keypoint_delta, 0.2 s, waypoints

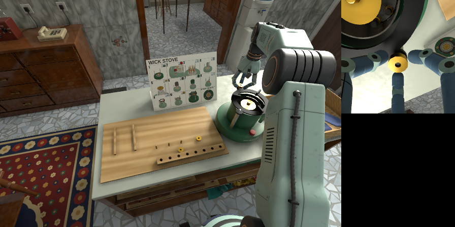R 363 502 618, 0 100 0, -61 0 79, 31, tips 0 -24 146, 20 12 147, -21 12 147. Base. Head -12 50. Camera 1534, 0 77 64, 100 0 0

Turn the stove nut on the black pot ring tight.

R500501500500499513501499486t500504501i495497500m505497500
